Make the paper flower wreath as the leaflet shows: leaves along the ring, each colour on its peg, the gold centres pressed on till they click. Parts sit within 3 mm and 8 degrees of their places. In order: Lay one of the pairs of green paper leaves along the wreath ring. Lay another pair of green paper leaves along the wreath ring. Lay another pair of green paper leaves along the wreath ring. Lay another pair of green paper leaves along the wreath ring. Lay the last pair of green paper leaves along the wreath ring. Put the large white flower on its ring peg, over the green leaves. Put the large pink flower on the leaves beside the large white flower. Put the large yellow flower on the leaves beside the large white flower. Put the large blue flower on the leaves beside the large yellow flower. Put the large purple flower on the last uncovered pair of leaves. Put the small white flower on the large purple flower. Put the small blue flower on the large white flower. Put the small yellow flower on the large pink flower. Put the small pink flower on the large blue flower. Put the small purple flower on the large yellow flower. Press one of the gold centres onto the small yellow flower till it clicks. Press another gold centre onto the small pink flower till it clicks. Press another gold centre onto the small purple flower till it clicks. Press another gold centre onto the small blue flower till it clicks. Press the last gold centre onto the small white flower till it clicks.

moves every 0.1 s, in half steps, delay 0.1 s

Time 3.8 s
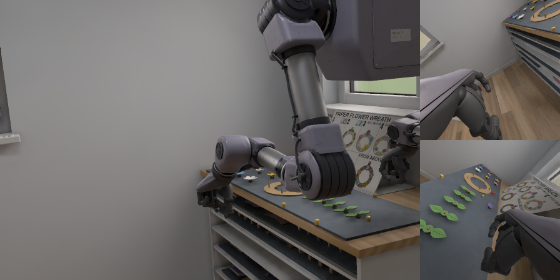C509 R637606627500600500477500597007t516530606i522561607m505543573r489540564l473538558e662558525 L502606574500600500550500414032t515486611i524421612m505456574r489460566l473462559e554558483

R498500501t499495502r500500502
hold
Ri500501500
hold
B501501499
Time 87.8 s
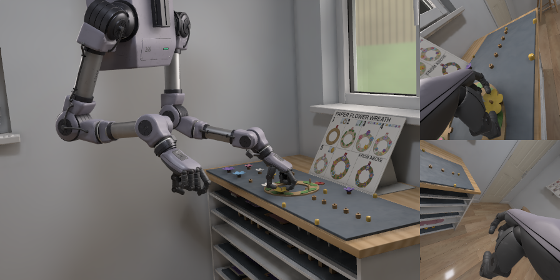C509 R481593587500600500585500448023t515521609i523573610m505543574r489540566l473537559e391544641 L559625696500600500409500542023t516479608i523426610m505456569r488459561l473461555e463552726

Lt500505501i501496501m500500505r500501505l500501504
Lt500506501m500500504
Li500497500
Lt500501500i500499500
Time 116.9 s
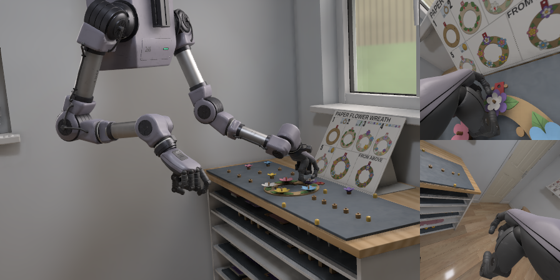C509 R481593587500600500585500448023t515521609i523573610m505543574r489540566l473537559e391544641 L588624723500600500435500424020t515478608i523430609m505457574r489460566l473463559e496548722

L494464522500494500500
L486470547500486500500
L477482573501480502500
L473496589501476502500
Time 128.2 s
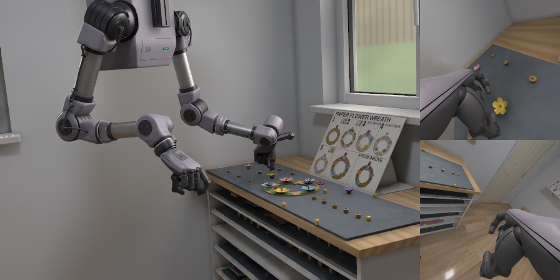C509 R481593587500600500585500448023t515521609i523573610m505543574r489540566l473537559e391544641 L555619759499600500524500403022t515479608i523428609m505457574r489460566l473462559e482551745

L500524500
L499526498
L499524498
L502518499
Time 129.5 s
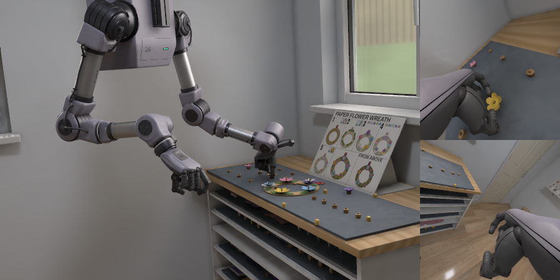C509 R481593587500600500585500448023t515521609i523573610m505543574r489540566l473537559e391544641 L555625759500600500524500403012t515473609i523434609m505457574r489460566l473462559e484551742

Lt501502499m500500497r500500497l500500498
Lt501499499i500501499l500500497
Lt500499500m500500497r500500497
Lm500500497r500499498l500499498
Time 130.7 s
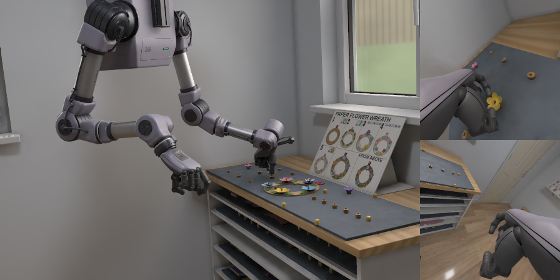C509 R481593587500600500585500448023t515521609i523573610m505543574r489540566l473537559e391544641 L555621759500600500524500403011t516473608i522435609m505457568r488459561l473461555e483551744

L519464457500486500500
L532476431500478500500
L537492416500472500500
L537502416500472500500
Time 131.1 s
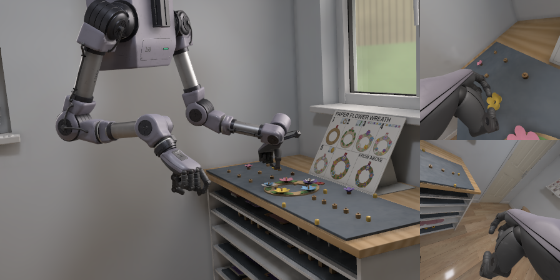C509 R481593587500600500585500448023t515521609i523573610m505543574r489540566l473537559e391544641 L561616746500600500539500408011t516472608i522435609m505457568r488459561l473461555e492550733

L532504424500476500500
L524504445500482500500
L514506469500490500500
L506512487500496500500
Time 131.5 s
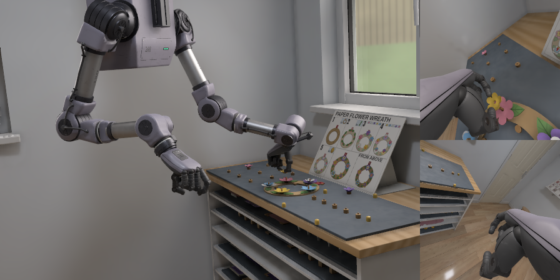C509 R481593587500600500585500448023t515521609i523573610m505543574r489540566l473537559e391544641 L566617734500600500551500414011t516472608i522435609m505457568r488459561l473461555e502546722

L501516497
hold
L500504500
hold
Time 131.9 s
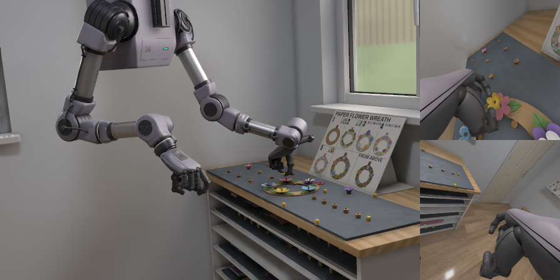C509 R481593587500600500585500448023t515521609i523573610m505543574r489540566l473537559e391544641 L566619733500600500551500414011t516472608i522435609m505457568r488459561l473461555e503546721

hold
L500504500
L500508500
L500510500
L500512500
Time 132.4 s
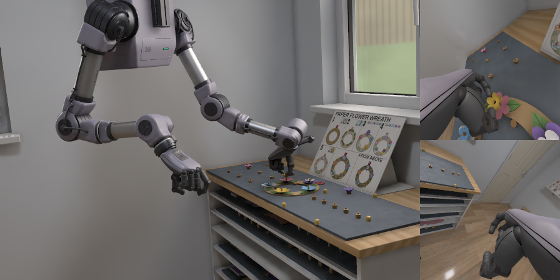C509 R481593587500600500585500448023t515521609i523573610m505543574r489540566l473537559e391544641 L566620733500600500551500414011t516472608i522435609m505457568r488459561l473461555e504546721

L500512500
L500512500
L500510500
L500508500t500498500
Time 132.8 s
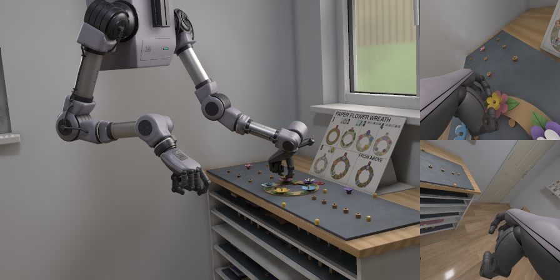C509 R481593587500600500585500448023t515521609i523573610m505543574r489540566l473537559e391544641 L566623733500600500551500414011t516472608i523435609m505457568r488459561l473461555e505545720

L500506500t500499500i500501500
Lt500501500i500499500
L500500500
Lt500502500i500498500
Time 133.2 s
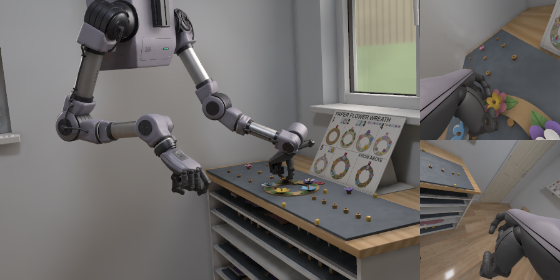C509 R481593587500600500585500448023t515521609i523573610m505543574r489540566l473537559e391544641 L566624733500600500551500414012t516473608i523435609m505457568r488459561l473461555e505545720

Lt500502500i500498500m500500501r500500501
Lt500505500i500495500m500500503r500501503l500501502
Lm500500504r500501504l500501503
Lm500500504l500501503
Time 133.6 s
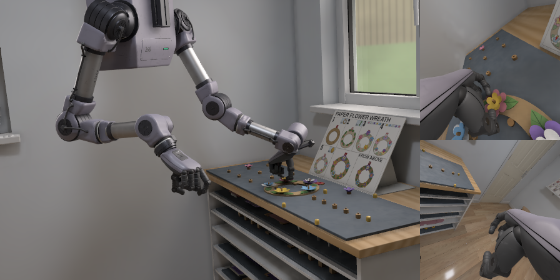C509 R481593587500600500585500448023t515521609i523573610m505543574r489540566l473537559e391544641 L566624733500600500551500414019t516477608i523430609m505457571r489460564l473462557e505545720

Lr500500502l500500502
hold
Lm500500501r500500501
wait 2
L500482500
L498464504t500502500i500498500
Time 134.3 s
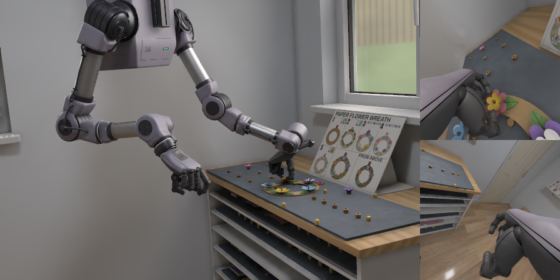C509 R481593587500600500585500448023t515521609i523573610m505543574r489540566l473537559e391544641 L566624733500600500551500414020t516478608i523429609m505457574r489460566l473462559e504545721

L491462521500502500500
L483472542500504500500t500501500
L473484566500506500500
L466494582500508500500
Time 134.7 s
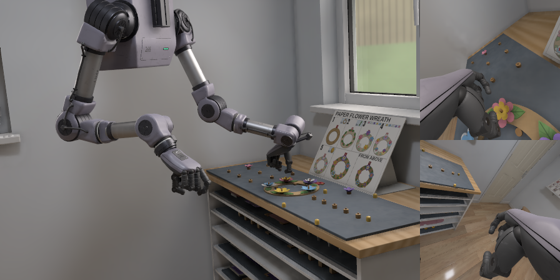C509 R481593587500600501585500448023t515521609i523573610m505543574r489540566l473537559e391544641 L564616739500600500549500413022t516480608i523428609m505457574r489460566l473462559e497549729

L463500593501510502500
L462500598500512500500
L460500599500512500500
L459500597500510500500
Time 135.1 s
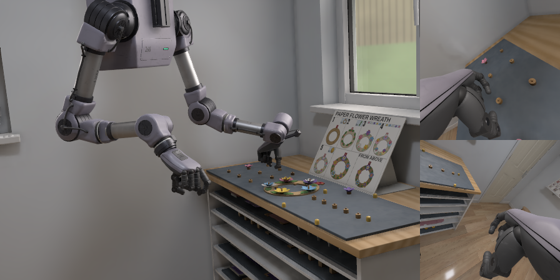C509 R481593587500600501585500448023t515521609i523573610m505543574r489540566l473537559e391544641 L556616759500600500542500409022t516480608i523427609m505457574r489460566l473462559e486550747

L462500594500510500500
L460500599500512500500
L458500600500512500500
L460500599500510500500
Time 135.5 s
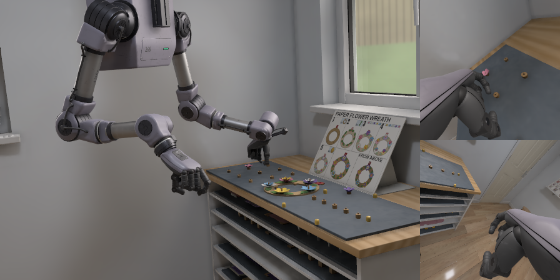C509 R481593587500600501585500448023t515521609i523573610m505543574r489540566l473537559e391544641 L547616780500600500535500406022t516480608i523427609m505457574r489460566l473462559e476545767

L461500596500510500500
L463500595500510500500
L463504588500510500500
L469508575500508500500
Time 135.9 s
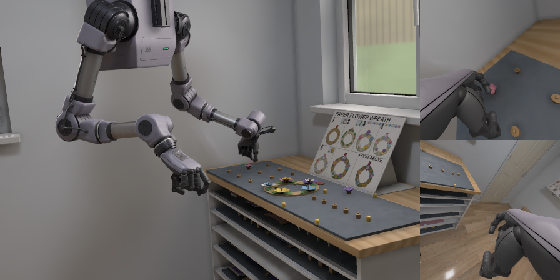C509 R481593587500600501585500448023t515521609i523573610m505543574r489540566l473537559e391544641 L539616801500600500528500404022t516480608i523427609m505457574r489460566l473462559e469534784

L479510551500506500500
L487510530
L495506512500502500500
hold
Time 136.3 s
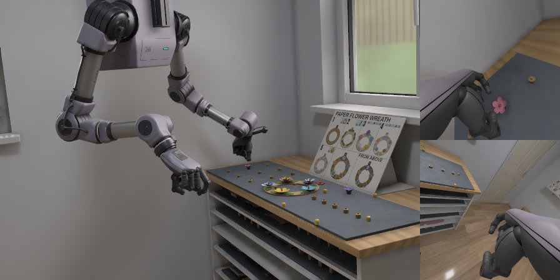C509 R481593587500600500585500448023t515521609i523573610m505543574r489540566l473537559e391544641 L534618811500600500524500403022t516480608i523427609m505457574r489460566l473462559e468531789

L500500500
hold
L500502500
L501512497
L502524496
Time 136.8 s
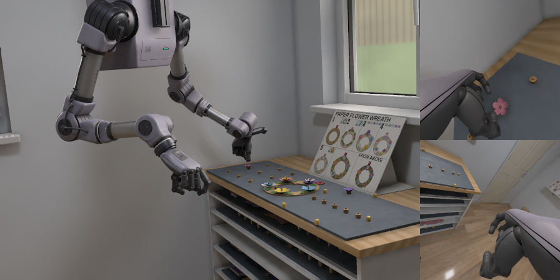C509 R481593587500600500585500448023t515521609i523573610m505543574r489540566l473537559e391544641 L534619811500600500524500403022t516480608i523427609m505457574r489460566l473462559e468531788

L502528496
L499526498
L500516500
L500510500
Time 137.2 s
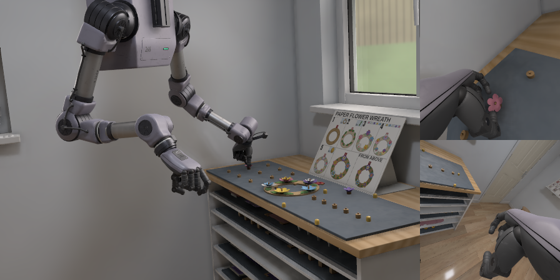C509 R481593587500600500585500448023t515521609i523573610m505543574r489540566l473537559e391544641 L535625810500600500524500403022t516480608i523427609m505457574r489460566l473462559e469535783

hold
hold
Lt500498500i500501500
Lt500494500i500505500
Lt500491500i499508500
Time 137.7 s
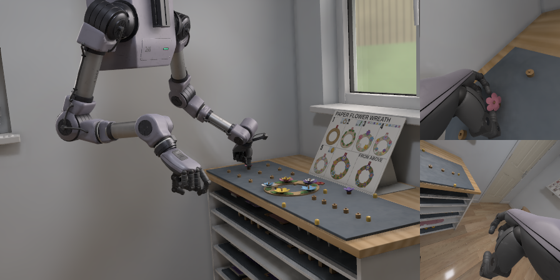C509 R481593587500600500585500448023t515521609i523573610m505543574r489540566l473537559e391544641 L535625810500600500524500403019t516477608i523429609m505457574r489460566l473462559e469535783

Lt500490500i499510500
Lt500502500i500501500m500500499
Lt500503499m500500497r500500498l500500498
Lt501500499i500501499r500500497
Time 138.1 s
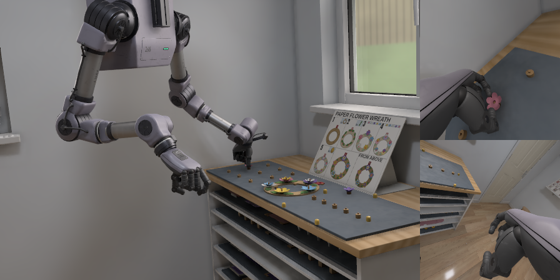C509 R481593587500600500585500448023t515521609i523573610m505543574r489540566l473537559e391544641 L535625810500600500524500403014t515474608i523434609m505457573r489460565l473462559e469535783

Lm500500497r500500497l500500497
Lm500500497r500500497
Lt500500501i500500501m500500503r500500503l500500503
Lt500498500i500502500m500500503r500500502l500500502
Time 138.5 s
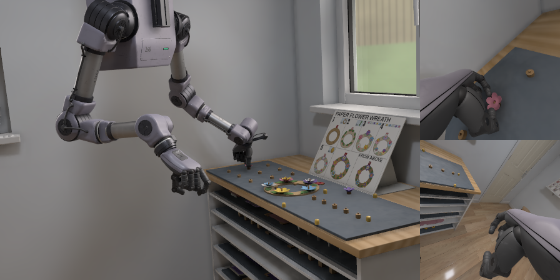C509 R481593587500600500585500448023t515521609i523573610m505543574r489540566l473537559e391544641 L535625810500600500524500403013t516474608i523435609m505457570r489460563l473462557e469535783

Lm500500501r500499500l500499500
L500494500t500497499m500500497r500500497l500500498
L500488500i500502499r500500497l500500498
L500480500i500502499m500500497r500500498l500500498
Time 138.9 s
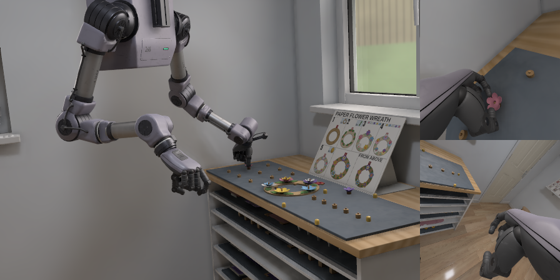C509 R481593587500600500585500448023t515521609i523573610m505543574r489540566l473537559e391544641 L535624810500600500524500403011t515473608i522436609m505457570r489460562l473462557e469535784

L501474497
L505466485500506500500
L512464472500516500500
L521478456500526500500
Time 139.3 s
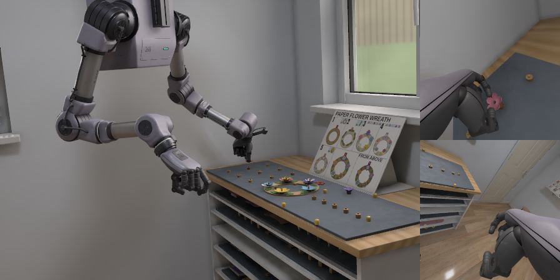C509 R481593587500600500585500448023t515521609i523573610m505543574r489540566l473537559e391544641 L536617807500600500518500402011t515473608i522436609m505457568r489459561l473462555e467531788

L525492444501532502500
L529500435500536500500
L530500432500538500500
L529500435500538500500
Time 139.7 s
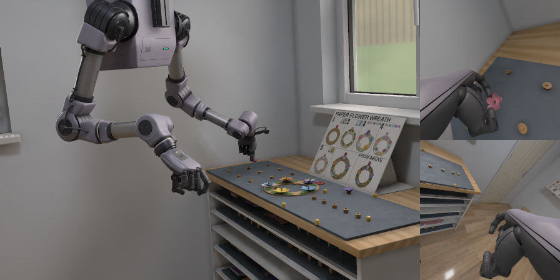C509 R481593587500600500585500448023t515521609i523573610m505543574r489540566l473537559e391544641 L542616794500600500492500400011t515473608i522436609m505457568r489459561l473462555e465537781

L530502432499538498500
L528502433499536498500
L530500432500538500500
L531500434500538500500
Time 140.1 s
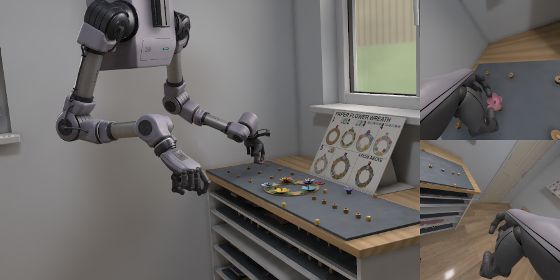C509 R481593587500600500585500448023t515521609i523573610m505543574r489540566l473537559e391544641 L548616780500600500464500407011t515473608i522436609m505457568r489459561l473462555e463542771

L529500435499538498500
L528500433499538498500
L528500433500538500500
L530500432500538500500
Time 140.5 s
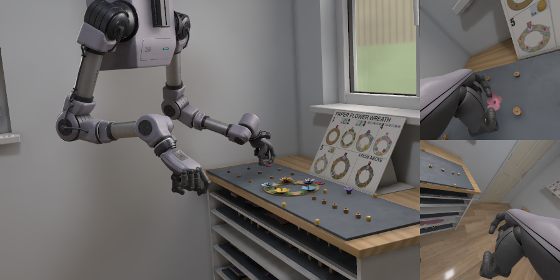C509 R481593587500600500585500448023t515521609i523573610m505543574r489540566l473537559e391544641 L555616765500600501440500420011t515473608i522436609m505457568r489459561l473462555e462546763

L530502432499538498500
L531500434497538499500
L531500434498538501500
L531500434499538498500
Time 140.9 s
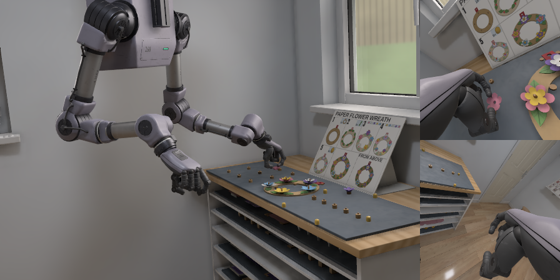C509 R481593587500600500585500448023t515521609i523573610m505543574r489540566l473537559e391544641 L562616750499600500419500441011t515473608i522436609m505457568r489459561l473462555e464549754

L528500433499538498500
L528500433500538500500
L531500434500538500500
L529500435497536499500
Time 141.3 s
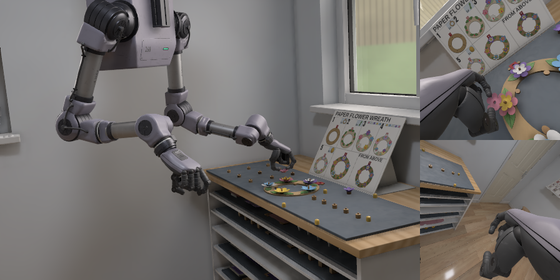C509 R481593587500600500585500448023t515521609i523573610m505543574r489540566l473537559e391544641 L568616736500600501406500466011t515473608i522436609m505457568r489459561l473462555e467551746

L529498435497536499500
L529500435500538500500
L530500432500538500500
L530498432500538500500
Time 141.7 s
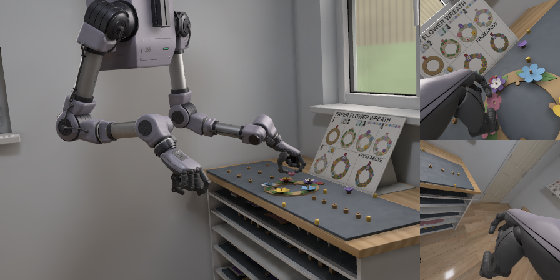C509 R481593587500600500585500448023t515521609i523573610m505543574r489540566l473537559e391544641 L575616721500600501400500494011t515473608i522436609m505457568r489459561l473462555e473553738

L529498435500538500500
L531500434498538501500
L529500435498538501500
L525502439499534498500
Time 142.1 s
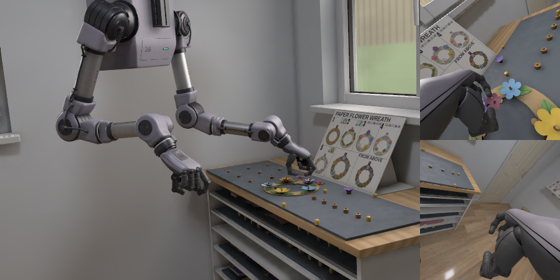C509 R481593587500600500585500448023t515521609i523573610m505543574r489540566l473537559e391544641 L581616707500600500402500522011t515473608i522436609m505457568r489459561l473462555e481552731

L521504449499530498500
L514506464500520500500
L511506480500512500500
L505510493
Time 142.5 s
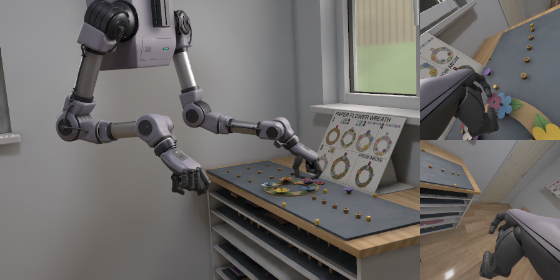C509 R481593587500600500585500448023t515521609i523573610m505543574r489540566l473537559e391544641 L585617699500600500407500538011t515473608i522436609m505457568r489459561l473462555e486551726

L500514500
L500510500
L500504500
hold
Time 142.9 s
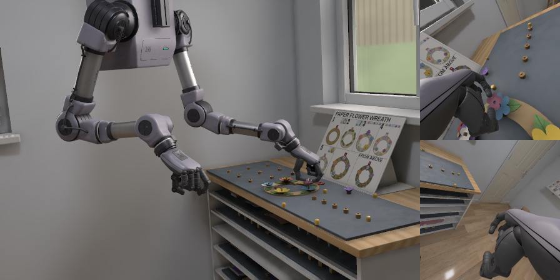C509 R481593587500600500585500448023t515521609i523573610m505543574r489540566l473537559e391544641 L585619699500600500407500538011t515473608i522436609m505457568r489459561l473462555e487551726

hold
L500504500498498501500
L502508499498496501500
L502510499
L499510498
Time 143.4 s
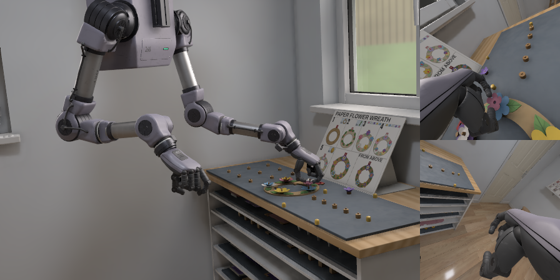C509 R481593587500600500585500448023t515521609i523573610m505543574r489540566l473537559e391544641 L585621698500600500407500536011t515473608i522436609m505457568r489459561l473462555e487551726

L500510500
L500512500
L500512500
L500510500t501498500
